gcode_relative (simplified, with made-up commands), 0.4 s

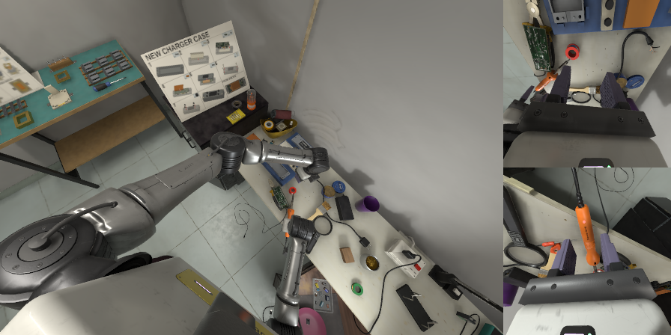R 333 -101 57, 6 2 -100, -32 95 0, 42. L 546 -38 146, 0 0 -100, 83 -56 0, 50. Base. Head 32 68. Camera 208 30 867, 32 20 -93, 53 -85 0

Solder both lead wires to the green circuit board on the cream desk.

T1 G91 G1 X-3.8 Y-0.4 Z-16.4
